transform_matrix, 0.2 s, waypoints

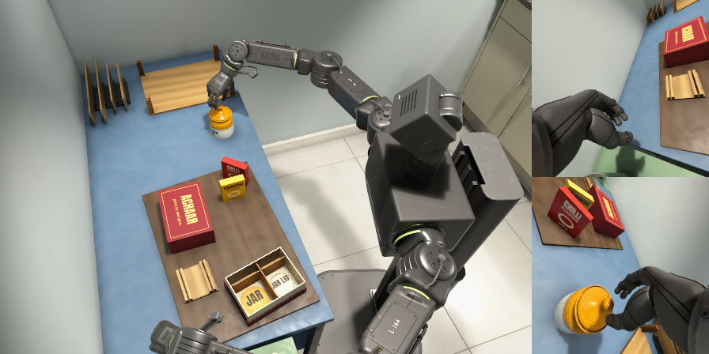R 560 -533 146, 16 -13 -98, 66 75 0, 35, tips 12 16 105, 20 63 106, 6 63 106, -8 34 55, -18 33 50. L 622 297 187, -4 -8 -100, -87 50 0, 17, tips 13 -24 105, 20 -54 105, 5 -54 105, -8 -33 55, -18 -33 50. Base. Camera 430 589 1163, -2 -61 -79, -100 3 0
right matrix: -0.737 0.657 0.160 0.560 0.643 0.754 -0.135 -0.533 -0.209 0.004 -0.978 0.146; gripper: 0.035; thumb: 0.012 0.016 0.105; index: 0.020 0.063 0.106; middle: 0.006 0.063 0.106; ring: -0.008 0.034 0.055; little: -0.018 0.033 0.050
left matrix: -0.494 -0.868 -0.042 0.622 -0.865 0.496 -0.078 0.297 0.088 -0.002 -0.996 0.187; gripper: 0.017; thumb: 0.013 -0.024 0.105; index: 0.020 -0.054 0.105; middle: 0.005 -0.054 0.105; ring: -0.008 -0.033 0.055; little: -0.018 -0.033 0.050
base: 0.000 0.000 0.000

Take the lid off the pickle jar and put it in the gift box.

right matrix: -0.735 0.658 0.163 0.560 0.644 0.753 -0.135 -0.533 -0.211 0.006 -0.977 0.126; middle: 0.006 0.063 0.105
left matrix: -0.494 -0.868 -0.042 0.622 -0.865 0.496 -0.079 0.297 0.090 -0.003 -0.996 0.187; gripper: 0.018; index: 0.020 -0.055 0.105; little: -0.017 -0.033 0.050
